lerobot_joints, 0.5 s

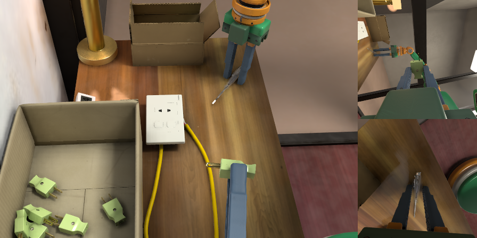R joints 29 100 -61 97 105 -53 -61, 263 -407 13, 9 11 -99, -80 60 -1, 22. L joints 30 31 -33 87 140 -71 4, 337 -16 217, -15 -97 20, 3 19 98, 25. Torso joints 415. Camera 423 257 642, -4 -66 -75, -100 5 1
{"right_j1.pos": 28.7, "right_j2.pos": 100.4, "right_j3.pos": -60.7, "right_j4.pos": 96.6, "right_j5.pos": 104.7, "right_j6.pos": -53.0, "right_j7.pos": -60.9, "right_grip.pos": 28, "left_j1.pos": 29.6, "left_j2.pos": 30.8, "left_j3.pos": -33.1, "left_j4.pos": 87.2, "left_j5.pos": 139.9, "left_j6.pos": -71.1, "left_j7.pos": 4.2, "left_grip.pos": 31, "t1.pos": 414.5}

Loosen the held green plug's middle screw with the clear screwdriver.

{"right_j1.pos": 29.4, "right_j2.pos": 101.7, "right_j3.pos": -59.7, "right_j4.pos": 97.5, "right_j5.pos": 105.4, "right_j6.pos": -54.7, "right_j7.pos": -60.7, "right_grip.pos": 0, "left_j1.pos": 29.6, "left_j2.pos": 30.6, "left_j3.pos": -32.3, "left_j4.pos": 87.9, "left_j5.pos": 138.8, "left_j6.pos": -70.1, "left_j7.pos": 2.2, "left_grip.pos": 0, "t1.pos": 414.5}
